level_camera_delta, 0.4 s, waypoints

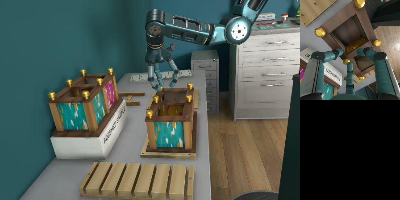R 16 333 884, 12 99 -6, 27 -9 -96, 42, tips 0 -29 152, 25 14 152, -25 15 152. Base. Camera 525, -4 40 91, 99 11 0

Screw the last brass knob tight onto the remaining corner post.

R565543641496469509501t500500500i500501500m500500500 B500500500
